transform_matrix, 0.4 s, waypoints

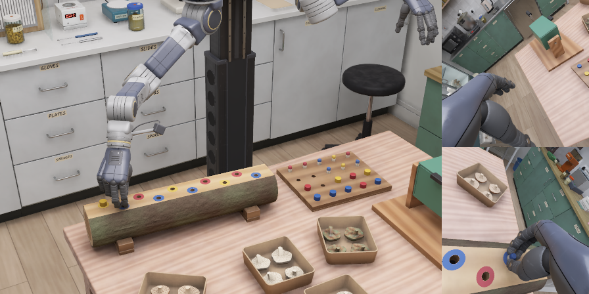R 525 -663 986, 0 0 -100, 83 -56 0, 5, tips 14 37 124, 24 57 125, 6 56 125, -10 42 58, -22 41 53. L 458 319 1237, 0 0 -100, -100 0 0, 96, tips 15 12 123, 21 -106 124, 4 -106 125, -13 -107 122, -28 -104 102. Base. Camera 1801 -1053 1915, -76 40 -51, 47 88 -1
right matrix: 0.563 0.826 0.001 0.525 0.826 -0.563 -0.002 -0.663 -0.001 0.002 -1.000 0.986; gripper: 0.005; thumb: 0.014 0.037 0.124; index: 0.024 0.057 0.125; middle: 0.006 0.056 0.125; ring: -0.010 0.042 0.058; little: -0.022 0.041 0.053
left matrix: 0.001 -1.000 -0.002 0.458 -1.000 -0.001 0.002 0.319 -0.002 0.002 -1.000 1.237; gripper: 0.096; thumb: 0.015 0.012 0.123; index: 0.021 -0.106 0.124; middle: 0.004 -0.106 0.125; ring: -0.013 -0.107 0.122; little: -0.028 -0.104 0.102
base: 0.000 0.000 0.000

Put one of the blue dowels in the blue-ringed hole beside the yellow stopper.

right matrix: 0.563 0.826 0.002 0.526 0.826 -0.563 -0.002 -0.659 -0.001 0.003 -1.000 1.002; gripper: 0.013; thumb: 0.014 0.033 0.124; index: 0.024 0.061 0.125; middle: 0.006 0.060 0.125; ring: -0.010 0.041 0.058; little: -0.021 0.041 0.053
left matrix: 0.000 -1.000 -0.002 0.458 -1.000 0.000 0.001 0.318 -0.001 0.002 -1.000 1.237
